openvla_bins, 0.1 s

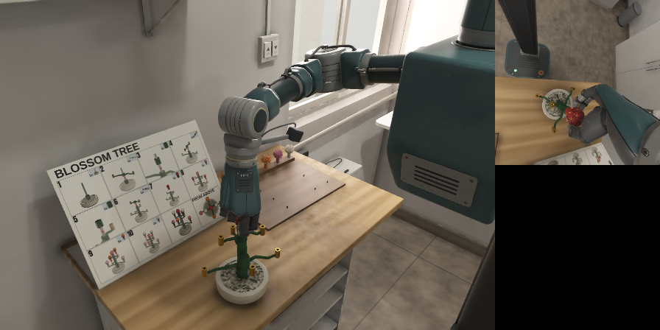R -11 106 788, -16 54 83, 12 84 -52, 35, tips 15 21 124, 24 71 125, 7 72 125, -10 41 59, -21 41 54. Camera 703, 1 -87 -50

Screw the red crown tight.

127 128 128 128 165 151 54 128 128 128 128 128 128 128 128 128 128 128 128 128 128 128
